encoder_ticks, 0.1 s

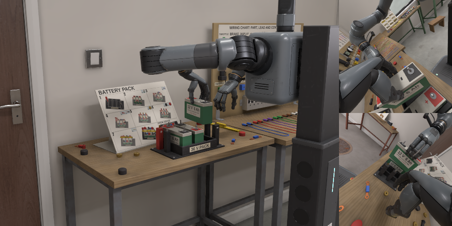R joints 16 70 -23 125 95 -66 -42, 453 -197 150, 0 0 -100, 12 99 0, 56, tips 17 10 124, 27 83 125, 6 83 125, -16 83 122. L joints 66 60 -62 120 107 -62 -38, 452 20 215, 0 2 -100, 26 97 2, 45, tips 16 -16 124, 26 -77 125, 6 -77 125, -15 -78 121. Torso joints 698. Base. Camera -695 1297 538, 71 -67 -22, -69 -72 0
2234,2846,1789,3469,3129,1292,1573,56,17,10,124,27,83,125,6,83,125,-16,83,122,2801,2729,1339,3409,3261,1345,1617,45,16,-16,124,26,-77,125,6,-77,125,-15,-78,121,698,0,0,2048

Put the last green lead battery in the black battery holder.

2230,2849,1792,3474,3129,1294,1575,55,17,10,124,27,83,125,6,83,125,-16,84,121,2773,2716,1290,3427,3156,1426,1703,30,20,-58,109,24,-53,119,6,-63,121,-15,-72,120,697,0,0,2048
